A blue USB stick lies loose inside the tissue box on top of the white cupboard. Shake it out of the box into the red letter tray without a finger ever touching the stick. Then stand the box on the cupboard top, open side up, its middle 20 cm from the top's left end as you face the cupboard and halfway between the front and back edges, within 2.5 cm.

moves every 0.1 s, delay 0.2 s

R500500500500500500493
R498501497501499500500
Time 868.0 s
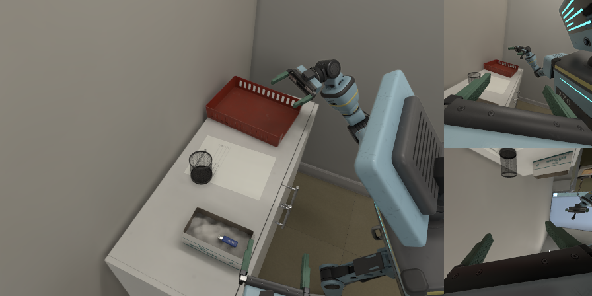C549 R556679460419507442558520421110e648732470 L535670318523507597597504477110e568722235

R496502492502496501493 L500500500
R492503484504493503500 L500500499
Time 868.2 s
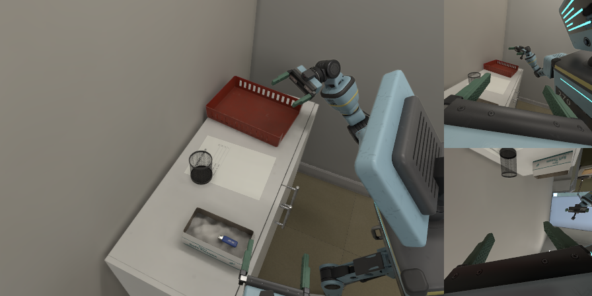C549 R556679460419508441559521422103e648732470 L535670318523507597597504477110e568722235

R488505476506490504493 L500500498
R485507470508488505500 L499500498
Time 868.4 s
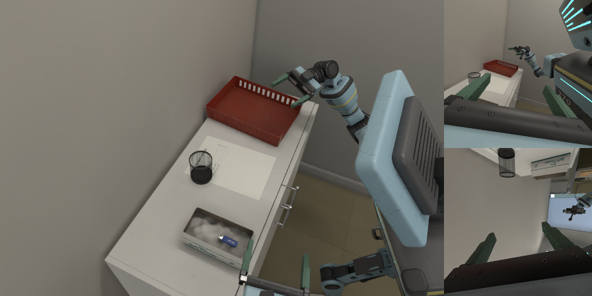C549 R554680456422508437562524426096e646732471 L535670318523507597597504477110e568722235

R484508466509487506493 L499499498
R483509463511486506500 L500499497
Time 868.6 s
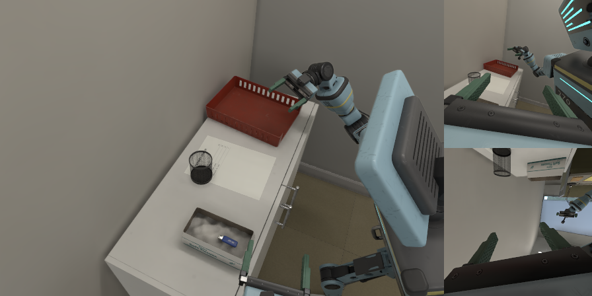C549 R551681450428509431568531433089e643731472 L535670317523507597597504477110e568722235

R483509463512487507493 L500499496
R484510463512488508500 L500499496
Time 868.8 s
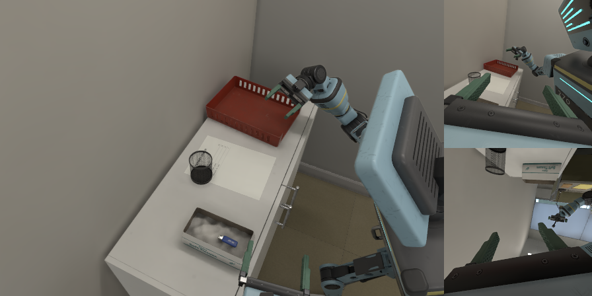C549 R548683442436511424573539444082e639729473 L535670317523507597597504477110e568722235

R484510463513489508493 L499499496
R484510463514490508500 L499499496
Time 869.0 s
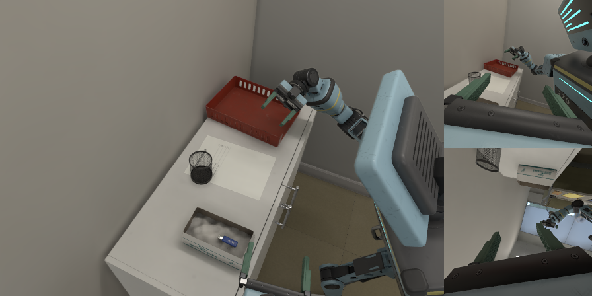C549 R544685433442515420575549455075e636726475 L535670316523507597597504477110e568722234

R484511463514491508493 L500499495
R484512463514491508500 L500499494
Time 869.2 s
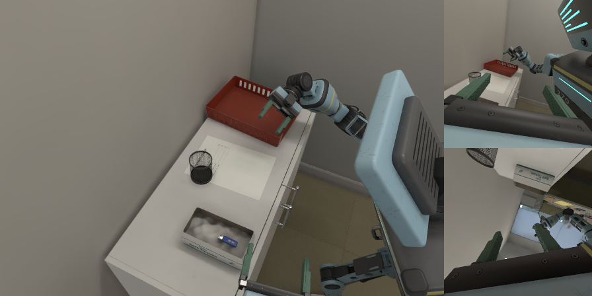C549 R541687425448520417575557466068e632722477 L535670315523507597597504477110e568722234

R485511464515492508493 L500499494
R486511466515493508500 L499499494500499500500
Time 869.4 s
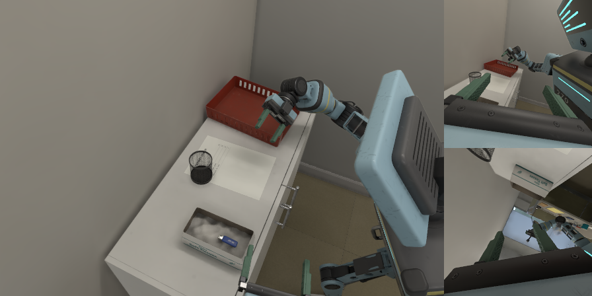C549 R537690416452526416573565478061e627717479 L535669314523507597597504477110e569721233

R487511468515494507500e473487500 L499498494
R487511468515495507494e465503492 L500498494
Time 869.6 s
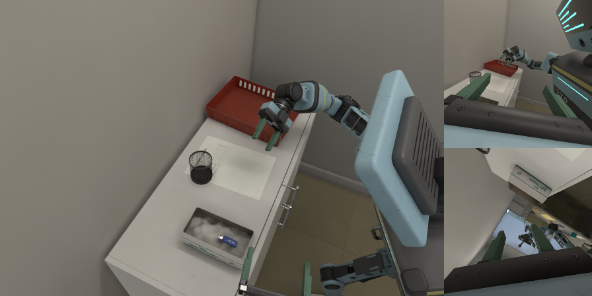C549 R534693409455532417569571491054e623710480 L534669312522507597597504478110e569721233

R486512467516495507500e461508488 L499499494501500500500
R487512466516496507492 L499499493
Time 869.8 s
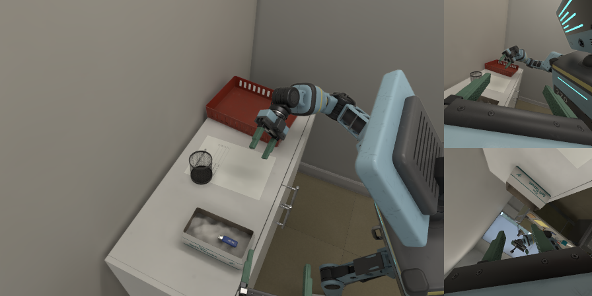C549 R532695402457540419565576502048e615711479 L535669311522507597597504478110e570721232

R488511466517496507500 L500498493
R488511467518496506494 L500498494
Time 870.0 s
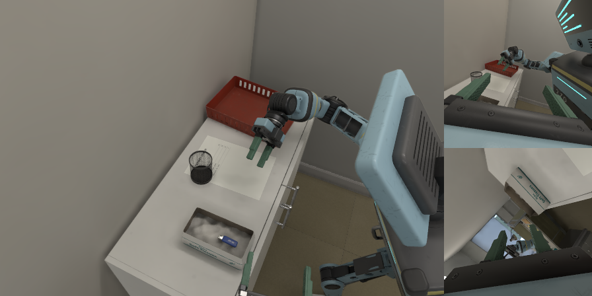C549 R529698394457547423561578514040e606712475 L534669310522506597597504478110e570721231

R489512468518497506500 L499499495
R489513468517498506497 L499499496
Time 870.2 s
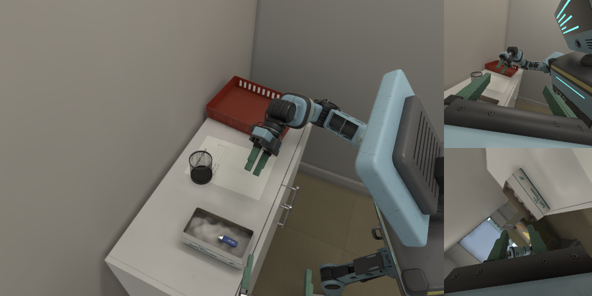C549 R526701387457555429556578526034e597712471 L534668308522506597597504478110e570721231

R490512469517498505500 L500499496
R490511470518498504500 L500499496
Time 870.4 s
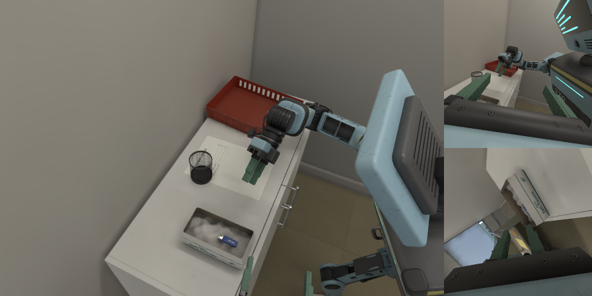C549 R524704380455562436552577538031e588712465 L534668307522506597597504478110e570721231

R491511471519498504500 L500499496
R491512471519498504500 L499499496500499500500
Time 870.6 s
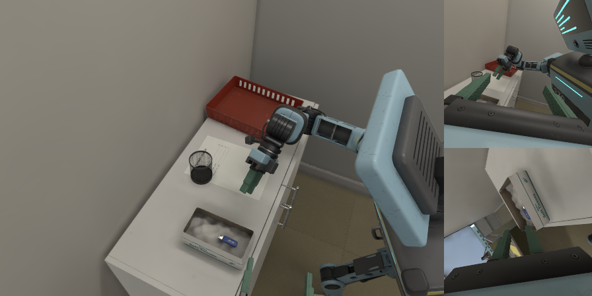C549 R522706373454569444549572549031e580711459 L534668306522506597597504478110e571720230

R492512472518499503500 L500499497
R492511472518499502500 L500499497
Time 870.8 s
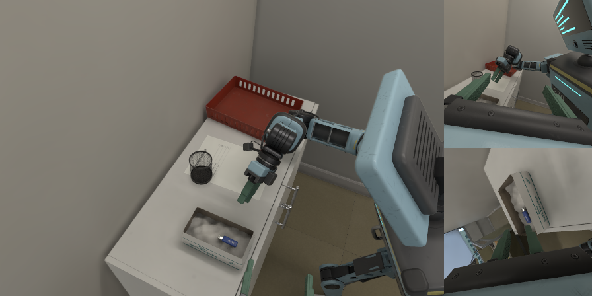C549 R520709367452575454545566560031e572709452 L534668305521506598598504478110e571720230

R493510473519499502500
R493511473519499502500 L500500498
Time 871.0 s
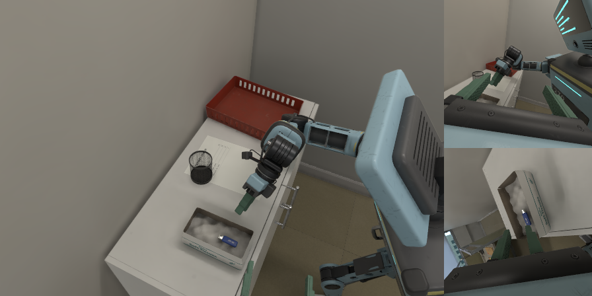C549 R518711362452578461544560566031e569708448 L534667305521506598598504479110e571720229

R494511474519499501500 L500500498
R494510475518499500500
